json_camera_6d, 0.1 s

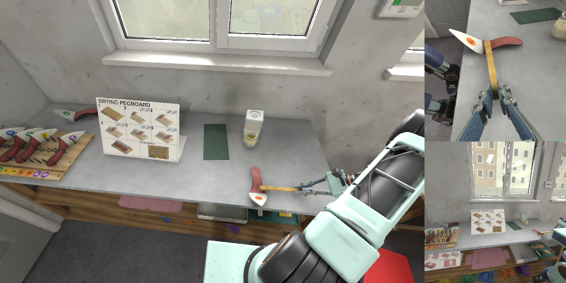R 392 217 779, -73 31 61, 6 -86 51, 13. Base. Head 6 49. Camera 762, 0 -66 -75
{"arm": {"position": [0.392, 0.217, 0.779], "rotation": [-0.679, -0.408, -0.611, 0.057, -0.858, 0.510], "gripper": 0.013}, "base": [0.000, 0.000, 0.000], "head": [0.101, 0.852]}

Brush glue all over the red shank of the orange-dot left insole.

{"arm": {"position": [0.375, 0.217, 0.781], "rotation": [-0.676, -0.409, -0.612, 0.056, -0.858, 0.511], "gripper": 0.009}, "base": [0.000, 0.000, 0.000], "head": [0.098, 0.850]}
